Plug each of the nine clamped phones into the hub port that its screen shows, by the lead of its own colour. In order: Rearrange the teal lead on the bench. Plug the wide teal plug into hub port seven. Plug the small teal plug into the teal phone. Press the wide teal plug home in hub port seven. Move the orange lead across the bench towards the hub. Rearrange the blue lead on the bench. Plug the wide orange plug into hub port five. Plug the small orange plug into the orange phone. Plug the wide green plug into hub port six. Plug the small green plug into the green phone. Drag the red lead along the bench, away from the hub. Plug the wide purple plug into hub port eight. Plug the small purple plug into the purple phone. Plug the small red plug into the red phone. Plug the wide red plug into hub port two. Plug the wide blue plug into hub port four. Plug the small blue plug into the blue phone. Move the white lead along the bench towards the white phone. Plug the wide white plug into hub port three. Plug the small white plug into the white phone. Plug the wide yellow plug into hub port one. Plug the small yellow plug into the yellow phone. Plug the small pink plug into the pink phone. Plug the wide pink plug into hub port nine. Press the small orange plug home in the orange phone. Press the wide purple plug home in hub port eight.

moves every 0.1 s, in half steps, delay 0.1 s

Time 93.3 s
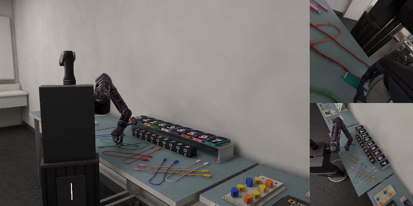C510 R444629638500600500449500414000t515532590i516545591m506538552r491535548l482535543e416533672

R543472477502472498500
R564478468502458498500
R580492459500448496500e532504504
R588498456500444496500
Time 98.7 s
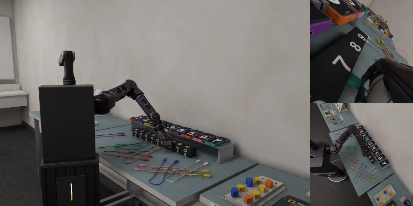C510 R519632631504600503557500418000t513533589i516545591m506538552r491535548l482535543e458542669

R496496498
R494496497
R493496495
hold
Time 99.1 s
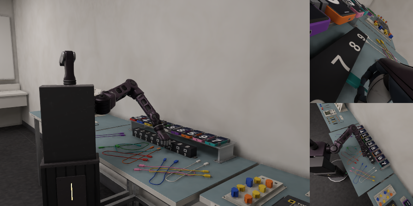C510 R518631631505600503558500418000t514533589i516545591m506538552r491535548l482535543e458541668

hold
hold
R498500500t502512493i502488492m500499501r500501500
R502500502t501505497i501496496m500499504r500500503l501499502
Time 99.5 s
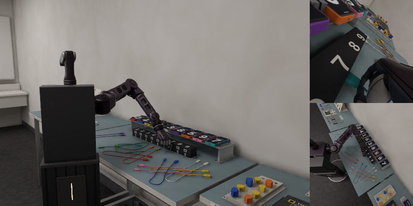C510 R518631631505600503558500418000t514532589i516545591m506538552r491535548l482535543e458541668

Rt500496500i499506499m500500506r500499506l501498505
R500494500500500500500t500492501i498509500m500499508r500499506l500499503
R496462501500502500500t500492501i498509500m500499506r500500503
R483430508500510502500t501493501i499505501r500500502l500500501
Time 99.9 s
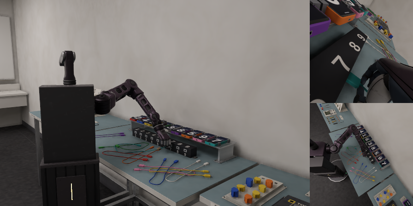C510 R519630631504600503557500418004t514528590i515551591m506537560r492534553l482533547e456539669

R448436528500532502500t501497501m500500502r500500502e418490526
R414464548500554502500t501500500e401526534
R396486558500566504500t500501500l500500501
R392500559499568506500l500500501
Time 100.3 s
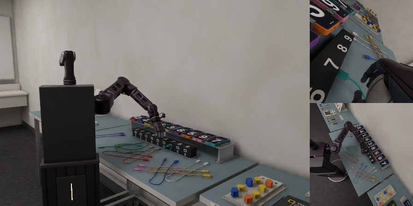C510 R506619638504600502533501405009t515524591i514555592m506536562r492534555l482533548e437541674

R394510559499570506500l500500501e440530511
R396518558500568504500l500500501e455516505
R399520554500566504500e482490498
R407522549500560504500e503470494
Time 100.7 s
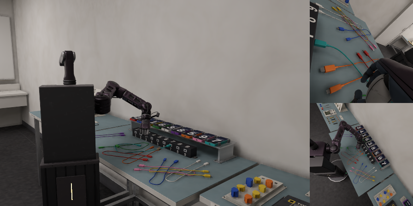C510 R484622651502600501483501401009t515524590i514555592m506536562r492534555l482533549e426544675

R431530536500544504500l501500501e521474495
R453540524500530504500e524494499
R476530511502516502500
R492510503
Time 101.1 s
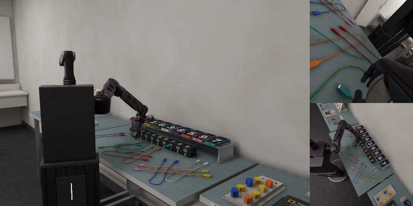C510 R471628658500600500456500410009t515524590i514555592m506536562r492534556l482533550e429541675

hold
hold
R498514498500502500500
R496530498500504500500
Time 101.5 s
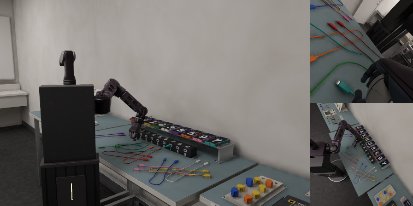C510 R470629658500600500455500411009t515524590i514555592m506536562r492534556l482533550e429542675

R496536498500504500500
R496532498500504500500
R498526498
R498520498e510514501
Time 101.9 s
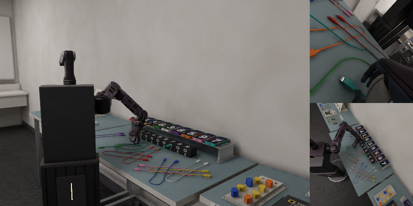C510 R470636658500600500452500412009t515524590i514555592m506536562r492534556l482533550e430548676

Re512502499
hold
hold
Rt500504500i501495500
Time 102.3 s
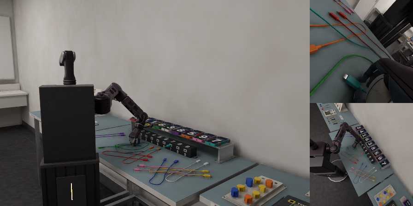C510 R470638658500600500452500412009t515524590i515555592m506536562r492534556l482533550e432548676

hold
R498500500t500504500i501495500
Ri500495500
Ri500495500
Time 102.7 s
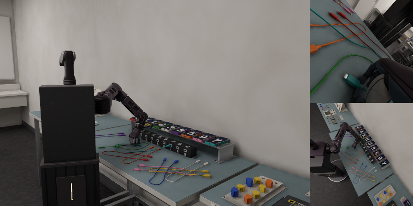C510 R470638658500600500452500412002t515528591i516550591m506536562r492534556l482533550e432548676

Rt500501500i500495500
Rt500503500i501495500
Rt500502500i500501500
Rt501505497i501496497m500500499r500500499l500500499
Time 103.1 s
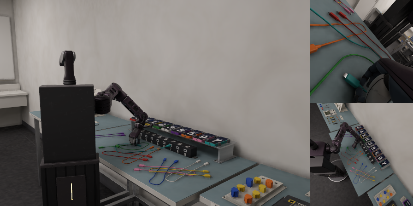C510 R470638658500600500452500412000t515529591i516545592m506536562r492534556l482533550e432548676

Rt501512493i502489493m500500497r500500497l500500498
Rt502516491i503485491
Rt502514492m500500497l501500498
Rt502514492m500500497r500500498l501500498
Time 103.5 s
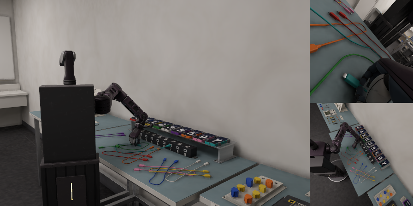C510 R470638658500600500452500412000t515531590i516544591m506536560r492534553l482533548e432548676

Rr500500498
R498496498t502515492m500500497r500500498l500500498
R498488498r500500498l500500498
R498478498
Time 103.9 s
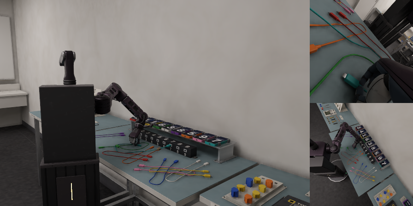C510 R470637658500600500452500412000t515531590i516544591m506537556r492534551l482533546e431548676

R498468498i503486490m500500498r500500498l500500498
R498466498
R500470498
R500474498t502515491m500501498r500501498l500501499
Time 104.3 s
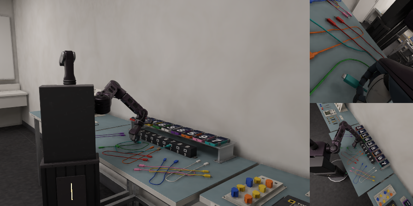C510 R470631658500600500452500412000t515531590i516544591m506537554r492534549l482533544e429543675

R498484498
hold
hold
hold
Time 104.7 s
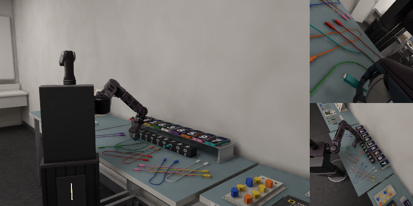C510 R470629658500600500452500412000t515531590i516544591m506538553r492535547l482534543e429542675

R514476486500494500500
R530456467500488500500r500501499l500501500e515468492
R553460446500480500500e533468490
R571474428500474500500e543488493
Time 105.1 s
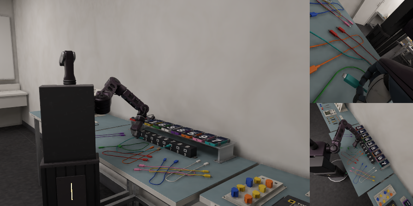C510 R476623652500600500459500409000t515531590i516544591m506538553r492535547l482535543e432537674

R580482419500472498500e538510499
R581484417500470498500
R580484419500470498500
R582484419500470498500
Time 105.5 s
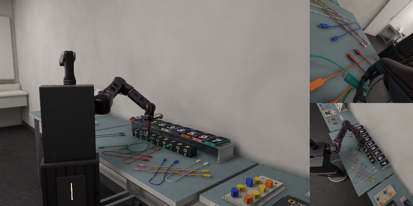C510 R494619635500600501480501402000t515531590i516544591m506538553r492536547l482535543e443538673

R583484417500470498500e560510487
R583484417499470496500e569506478
R580484419499470496500e574496469
R580484419500470498500e575500465
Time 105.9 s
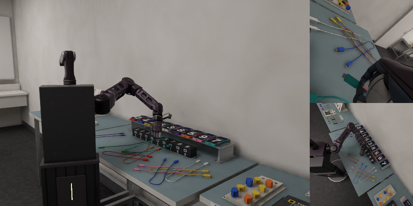C510 R512616618501600501501501400000t515531590i516544591m506538553r492536547l482535543e457538668

R583484417500470498500
R585484418500470496500
R584484420500470496500
R582484421499470496500e575480429
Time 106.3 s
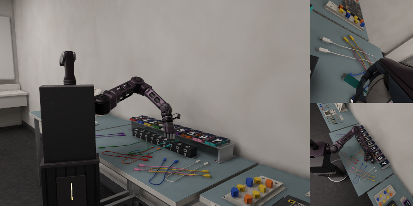C510 R530613601501600502523502403000t515531590i516544591m506538553r492536547l482535543e474536657

R582482419499470496500
R584486422500470496500
R592494439500470496500
R595504461499470496500
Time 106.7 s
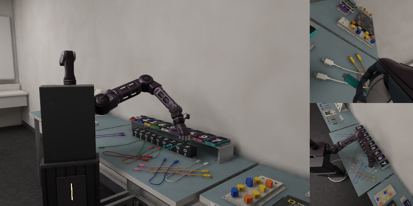C510 R548611586502600502543501410000t515531590i516544591m506538553r492536547l482535543e488533640

R588512493499476496500
R575516515500482496500
R555514525500490498500e521538480
R539510525500496498500e514530488
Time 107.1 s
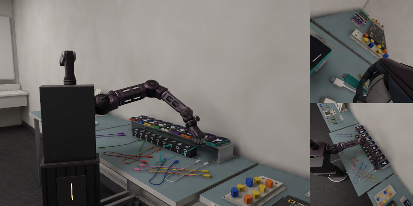C510 R564614587502600502555501417000t515531590i516544591m506538553r492536547l482535543e495541633

R524506521
R512504514
R505502507
hold
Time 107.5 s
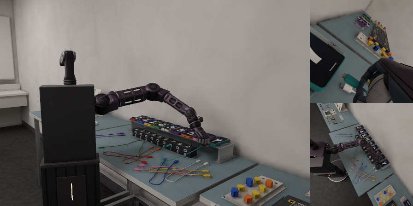C510 R568615590503600502555500417000t515531590i516544591m506538553r492536547l482535543e496544632

hold
R498498502
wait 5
R496496503500496498500
R495494505500494498500
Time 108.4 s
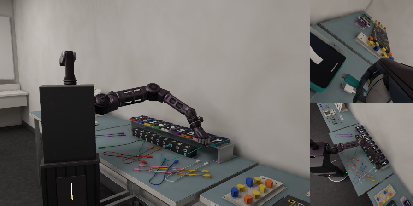C510 R569615590503600502556500417000t515531590i516544591m506538553r492536547l482535543e496544632

R496494503
hold
R498498500
hold
hold
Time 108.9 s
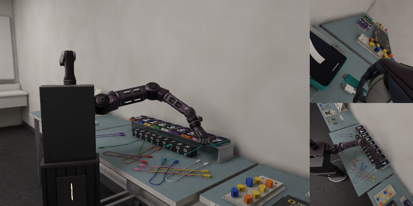C510 R569615590504600503558500418000t515531590i516544591m506538553r492536547l482535543e496543633

hold
R496498501
hold
R496498501
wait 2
R500498502
R504498502
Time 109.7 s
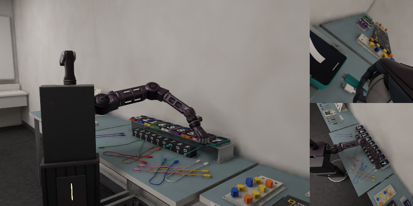C510 R568615591504600503558500418000t515531590i516544591m506538553r492536547l482535543e495543633

R504500502
R501500504
R501498504
R503498504
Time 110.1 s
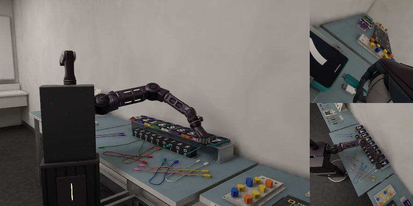C510 R569615591504600502558500418000t515531590i516544591m506538553r492536547l482535543e496544633

R503498506
R503498506
R505498509
R507498509
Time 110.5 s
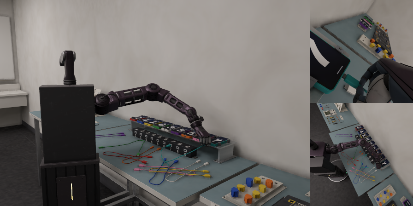C510 R570615592504600502557500418000t515531590i516544591m506538553r492536547l482535543e496545632

R505500509
R503500508
hold
hold
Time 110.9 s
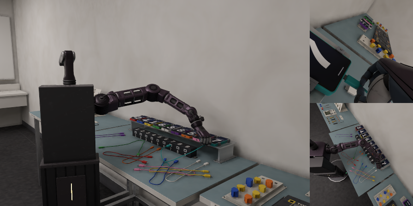C510 R571615592503600503557500418000t513532590i516544591m506538553r492536547l482535543e496546632

R498498504
R494498499
R490498497
R487496494
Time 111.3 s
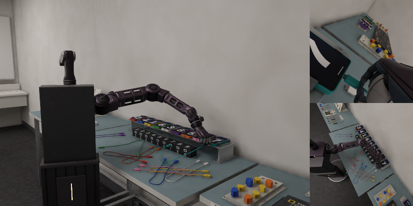C510 R570615592504600503558500418000t514531590i516544591m506538553r492536547l482535543e496545633

R487496492
R487498492
R491498495
hold
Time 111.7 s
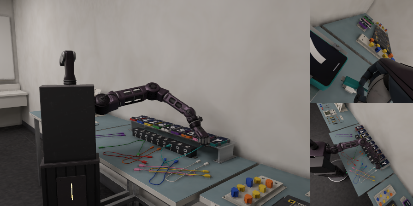C510 R568615591504600503558500418000t513531590i516544591m506538553r492536547l482535543e496543633

R498498500
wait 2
R498498500500504496500
R498500500503510494500
R498500502503512494500
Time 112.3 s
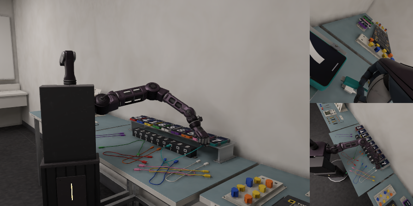C510 R569615590505600503556499417000t513531590i516543591m506538553r492536547l482535543e495544633

R498498502503512494500
R500498502503512494500
R498498502502510496500
hold
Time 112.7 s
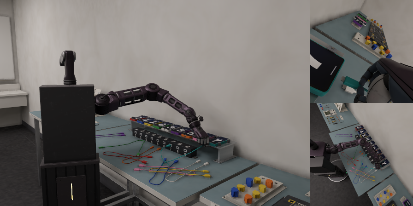C510 R569615591510599504548499412000t513531590i516544591m506538553r492536547l482535543e495545634

R498498500
hold
hold
R498498502502502498500
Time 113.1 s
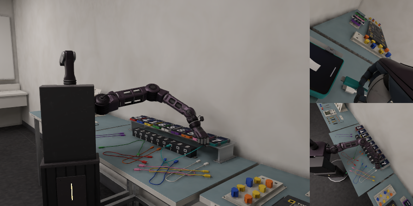C510 R569615591510599505547499412000t513531590i516543591m506538553r492536547l482535543e495545634

R500498504
R501498506
R501498504
R501498504
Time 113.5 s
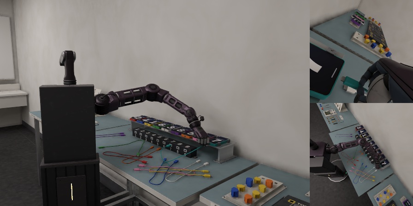C510 R570615591510599505546500411000t513531590i516544591m506538553r492536547l482535543e495545634

R501498504
R503498506
R503498506
R505498507500500498500
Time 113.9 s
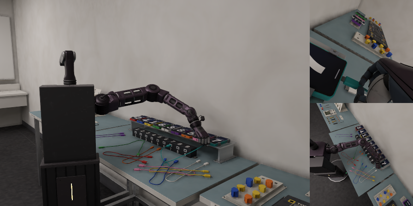C510 R571615592510599505546500411000t513532590i516544591m506538553r492536547l482535543e496546634

R507498509
hold
hold
R503500508
